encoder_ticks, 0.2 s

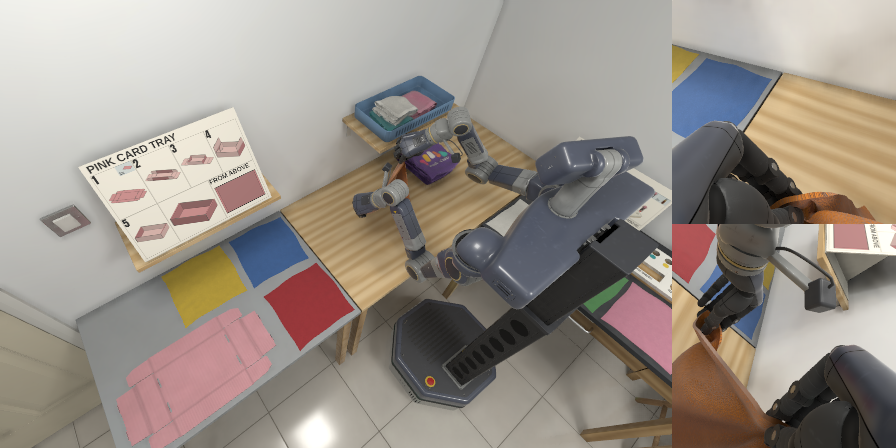R joints 0 69 -33 91 45 -98 -27, 525 42 376, 43 -8 -90, 25 97 4, 0, tips 16 41 125, 22 53 126, 3 50 125, -13 46 121, -28 49 109. L joints -13 32 14 110 -15 -106 48, 519 194 221, 19 -39 -90, -66 -73 17, 0, tips 14 -37 125, 21 -50 126, 4 -50 125, -13 -47 122, -27 -49 110. Torso joints 583. Base. Camera -64 766 1225, 47 -35 -81, -57 -82 2
2046,2837,1672,3088,2556,937,1740,0,16,41,125,22,53,126,3,50,125,-13,46,121,-28,49,109,1897,2408,2206,3302,1882,844,2597,0,14,-37,125,21,-50,126,4,-50,125,-13,-47,122,-27,-49,110,583,0,0,2048

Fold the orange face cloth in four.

2046,2839,1673,3087,2557,936,1739,0,17,60,118,20,40,121,4,46,123,-13,46,121,-28,49,109,1898,2407,2207,3301,1882,846,2596,0,17,-58,117,20,-38,121,4,-45,123,-13,-47,122,-27,-49,110,583,0,0,2048
